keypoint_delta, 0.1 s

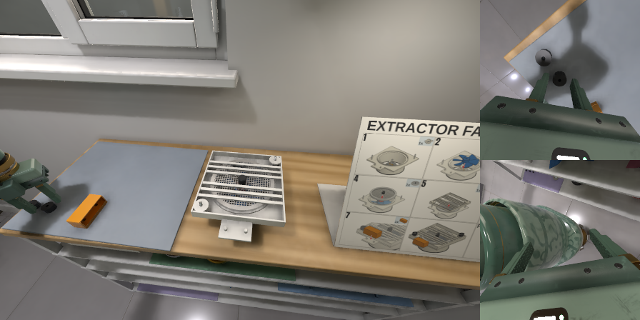R 222 686 -95, -49 84 26, 80 31 51, 110. L -522 411 259, -1 100 1, 80 0 60, 42. Base. Head 7 44. Camera 1247, 0 70 72, 100 0 0

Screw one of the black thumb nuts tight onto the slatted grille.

R500500500 L500514500500500499500499499 B500500500 E500500
